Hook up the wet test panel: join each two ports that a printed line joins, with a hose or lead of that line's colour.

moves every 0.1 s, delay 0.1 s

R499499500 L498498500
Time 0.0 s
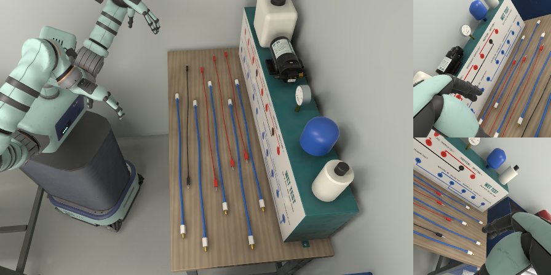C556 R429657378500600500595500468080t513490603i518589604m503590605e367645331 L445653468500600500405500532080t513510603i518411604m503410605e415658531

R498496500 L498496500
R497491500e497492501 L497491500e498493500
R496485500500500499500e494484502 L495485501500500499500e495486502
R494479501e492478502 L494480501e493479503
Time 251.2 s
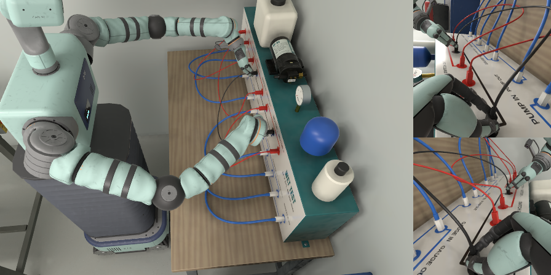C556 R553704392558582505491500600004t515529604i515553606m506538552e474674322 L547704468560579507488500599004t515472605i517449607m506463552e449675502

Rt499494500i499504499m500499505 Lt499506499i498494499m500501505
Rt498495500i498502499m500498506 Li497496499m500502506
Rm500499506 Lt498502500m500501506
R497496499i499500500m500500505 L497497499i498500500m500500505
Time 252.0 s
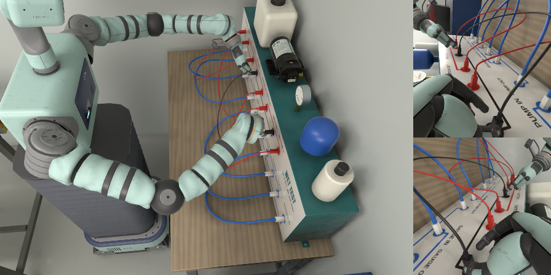C556 R546698392558581505491500600012t513522604i513557605m505536561e473671314 L541698467561579508488500599011t513478604i513443605m506464561e443672510

R449485495m500500501 L448485495
R448485495 L448485495
R450483495 L449483495
R452480495 L450480495
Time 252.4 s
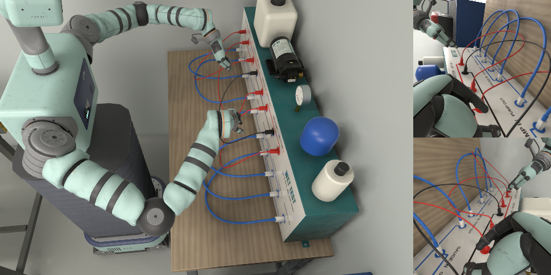C556 R524692390558581505491500600012t513522604i513557605m505536562e468669301 L518691465561579508487500599012t513478604i513443605m506463562e427667522

R453477495 L451477496
R456476496 L455477496
R473484497 L472485497
R491494499 L491494498
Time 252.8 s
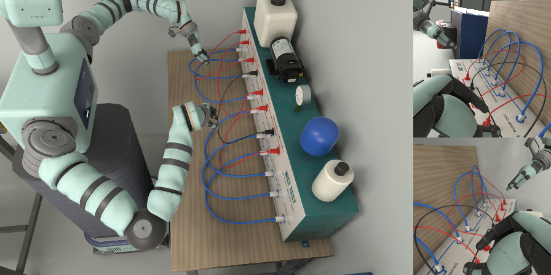C556 R505683388558581505491500600012t513522604i513557605m505536562e465663295 L499683464561579508487500599012t513478604i513443605m506463562e415658528

hold
hold
hold
hold
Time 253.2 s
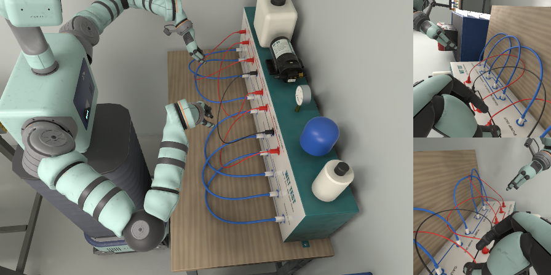C556 R505683388557582505491500600012t513522604i513557605m505536562e465663295 L499682463560579507488500599012t513478604i513443605m506463562e415658528

R496497499 L496497500
L497497500
hold
hold
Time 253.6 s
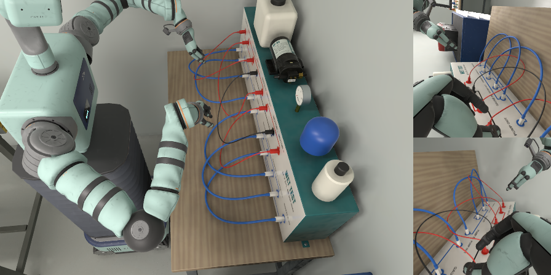C556 R504682388558582505491500600012t513522604i513557605m505536562e465662295 L498682463561579507488500599012t513478604i513443605m506463562e415657529

hold
hold
hold
R498498499
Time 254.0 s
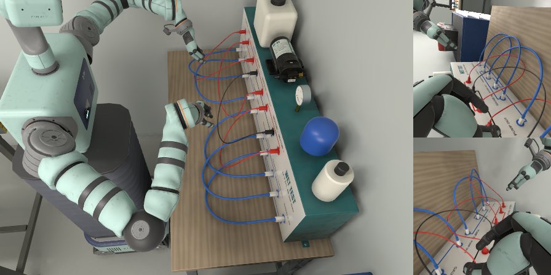C556 R504682388558582505491500600012t513522604i513557605m505536562e465662295 L498682463560579507488500599012t513478604i513443605m506463562e415657528

hold
hold
hold
hold
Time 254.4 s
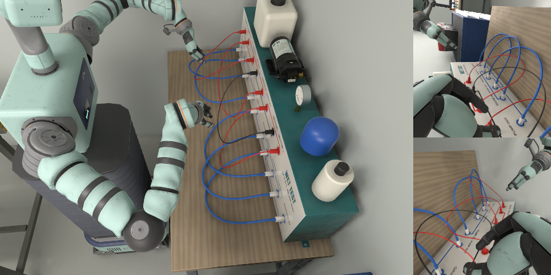C556 R504682388558582505491500600012t513522604i513557605m505536562e465662295 L498682463560579507488500599012t513478604i513443605m506463562e415657528

hold
hold
hold
hold
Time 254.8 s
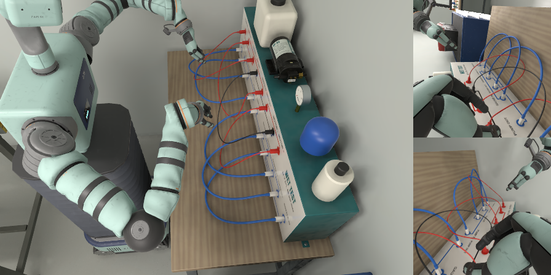C556 R504682388558582505491500600012t513522604i513557605m505536562e465662295 L498682463560579507488500599012t513478604i513443605m506463562e415657528

hold
hold
hold
hold
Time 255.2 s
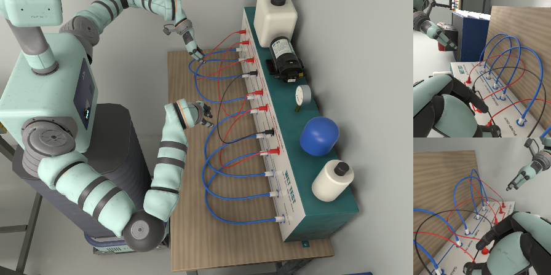C556 R504682388558582505491500600012t513522604i513557605m505536562e465662295 L498682463560579507488500599012t513478604i513443605m506463562e415657528

done
